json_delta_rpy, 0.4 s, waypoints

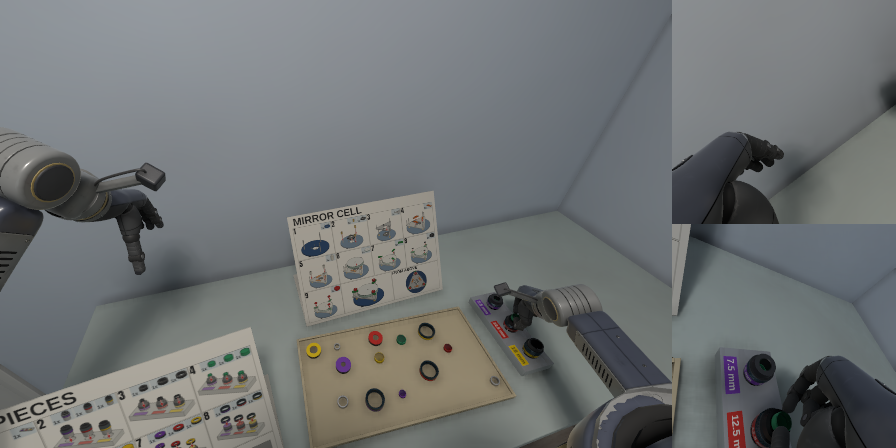R 425 -567 62, -1 0 -100, 79 -61 0, 7, tips 18 31 106, 18 61 108, 7 45 64, -10 42 57, -22 41 52. L 568 209 365, 0 0 -100, -100 0 0, 96, tips 15 12 123, 21 -106 124, 4 -106 125, -13 -107 122, -28 -104 102. Base. Camera 117 -22 717, 76 -19 -63, -24 -97 0

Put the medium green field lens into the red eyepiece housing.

{"right": {"position": {"x": 0.0, "y": 0.0, "z": -6.0}, "grip": 0.00, "thumb": {"thumb_x": 0.6, "thumb_y": 2.4, "thumb_z": -2.2}, "index": {"index_x": 0.9, "index_y": -5.0, "index_z": -2.5}, "middle": {"middle_x": 0.0, "middle_y": 0.0, "middle_z": -0.1}, "ring": {"ring_x": -0.1, "ring_y": -0.2, "ring_z": 0.1}, "little": {"little_x": 0.4, "little_y": -0.4, "little_z": 0.4}}, "left": {"position": {"x": -0.2, "y": 0.5, "z": -0.1}, "rotation": {"roll": 0.0, "pitch": -0.1, "yaw": 0.0}}, "base": {"forward": 0.0, "left": 0.1, "turn_left": 0.0}}
